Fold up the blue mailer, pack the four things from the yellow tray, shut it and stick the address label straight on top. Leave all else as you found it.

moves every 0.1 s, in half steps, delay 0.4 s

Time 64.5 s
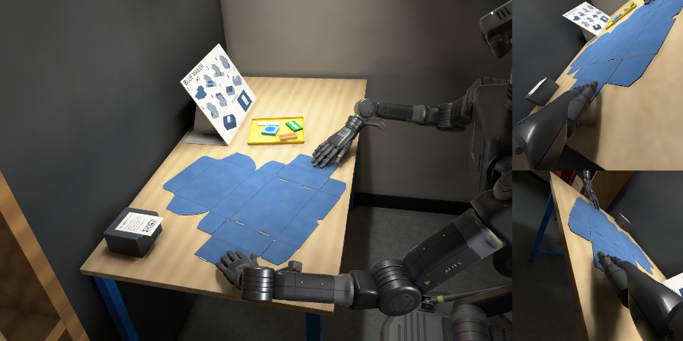C535 R556722566485598490419481444030t556604574i526643598m504656599r483645597l460623585e657690580 L476722432493598517538519410030t555396574i526357598m504345600r482355597l460377585e560694403

R501510498i501501496m500497503 L502510499i500499497
R504514499m500496504r500499501 L510516497i500500501
R511512501501496496500i501500497m500495505 L532514489496496499500m499504505
R517508502503492495500i501500497m500495505 L557510481495492497500i500501501m500505506
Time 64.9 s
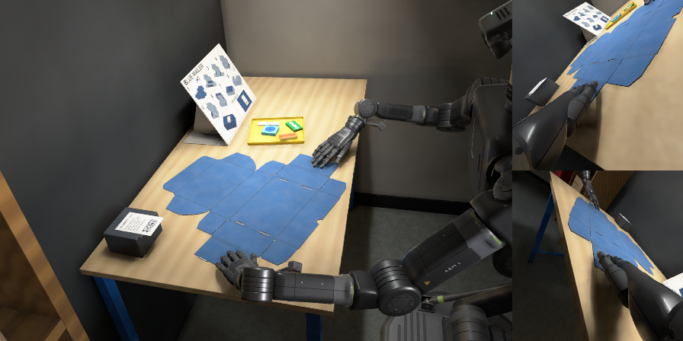C535 R556722565484598490419481444031t556604574i526643597m504656599r483645597l460623585e657690580 L476722432493598518538519410030t555396574i527356597m505345600r482355597l460377585e560694403

R524506504503488495500i501501499r500497503 L580508474495490497500i500501502m501507508
R530506502503486495500i500499502m501494507r500496504 L594508471497488495500m502508509e581560493
R532506504503484495500i499498505m501494508r501496505 L605508466497486495500m502508509r501502503e591560486
R532506502502482493500m502493509r501497504 L611508466495484495500i500502502m502509510e600552463
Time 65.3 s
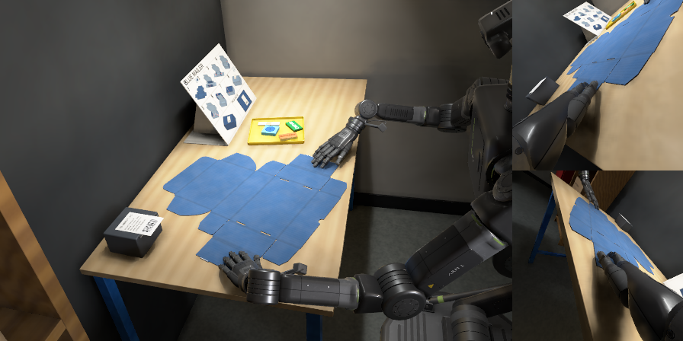C535 R557723566484598489420480443032t556604574i527645593m504657597r482647595l460623585e658690580 L479723431491598518540520411032t555396574i527355595m503343598r482354595l460377585e563697403

R532506502502482493500 L617510466495484495500i500501501m502509510r501502503
R533506499502482493500i499498504r502495505 L617510466497486495500i500502502m502510511r501503504e609536466
R531508500503482495500i500498503m503492509r502495505 L616510469496486493500i499503503m503510511e613524457
R529508498505482495500i500497503m503492510r502495505 L611508472496486493500i499503504m503511511
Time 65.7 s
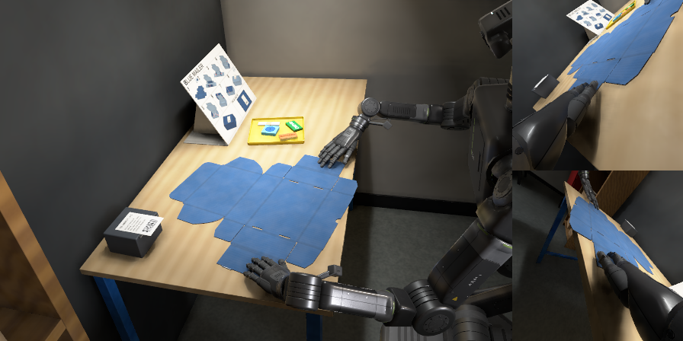C535 R562723567484598488426480435032t556604574i527645594m503657597r481647595l460623585e660689580 L498723425489598517549520415032t555396574i527355595m503344598r482354596l460377585e579710400

R526508497505484495500i499495505m503491510r502495505 L605510474496486493500m502511511e606508471
R524510496504484493500i499495506m503490511r501497504 L597510476496486493500i500503503m502511511r500501502e604500464
R522512496504486493500i500495505 L582510480494490493500e591492467
R518512497506488492500i501500500m504490510r501498504 L562510483496492493500i499502502r500501501e569488471
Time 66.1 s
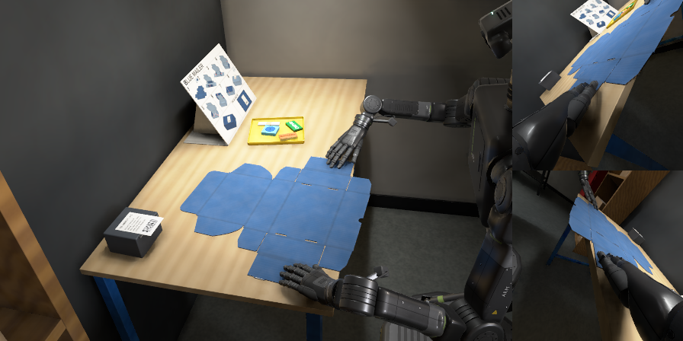C535 R567723567485598486433480428032t556604574i527645595m503656598r482645596l460623585e663687581 L519723419487598516557521421031t555396574i527356596m504344599r483354597l460377585e603718393

Ri501499500m504490510 L535510491m502511512r500502502e536492480
Rr501498503 L513510494r500501501
Ri501499501m504489511 Lr499501501
Rr501497503 Lm501512512
